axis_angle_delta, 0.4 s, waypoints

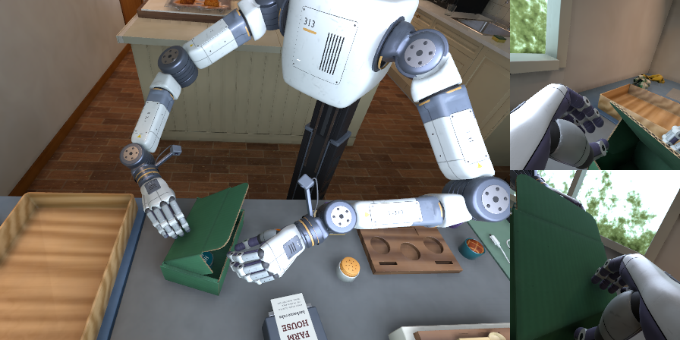R 601 -22 100, -3 66 -75, 33 72 61, 65, tips 15 7 124, 21 86 125, 4 86 125, -12 87 122, -28 89 109. L 588 162 179, 43 -70 -57, -90 -30 -31, 16, tips 15 -31 124, 21 -62 125, 4 -62 125, -13 -63 121, -28 -64 109. Base. Camera 790 342 696, -56 -44 -70, -67 73 8

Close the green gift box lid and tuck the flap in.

right position: 0.0 0.0 -0.1; rotation: -0.99 -0.01 0.12 0.2; gripper: 6.4; thumb: 0.0 0.0 0.0; index: 0.0 -0.2 0.0; middle: 0.0 0.0 0.0; ring: 0.0 0.0 0.0; little: 0.0 0.0 0.0
left position: -6.7 -1.5 5.9; rotation: 0.46 -0.20 -0.87 17.4; gripper: 1.6; thumb: 0.0 0.0 0.0; index: 0.0 0.0 0.0; middle: 0.0 0.0 0.0; ring: 0.0 0.0 0.0; little: 0.0 0.0 0.0
base: 0.0 0.0 0.0
